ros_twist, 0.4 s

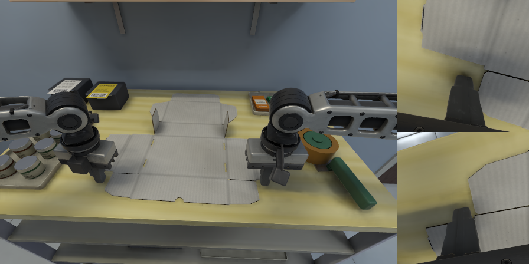R 375 -167 31, 1 -5 -100, 7 100 -5, 0. L 394 258 15, 0 9 -100, -7 -99 -9, 0. Base. Head 0 41. Camera 124 -1 409, 75 0 -66, 0 -100 0

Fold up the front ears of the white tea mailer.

right_twist: {linear: {x: -0.022, y: -0.003, z: -0.034}, angular: {x: -0.06, y: 0.01, z: 0.00}}
right_gripper: {position: 0.000}
left_twist: {linear: {x: 0.000, y: 0.000, z: 0.000}, angular: {x: 0.00, y: 0.00, z: 0.00}}
left_gripper: {position: 0.000}
cmd_vel: {linear: {x: 0.000, y: 0.000}, angular: {z: 0.000}}
head: {pan: 0.00, tilt: 0.00}
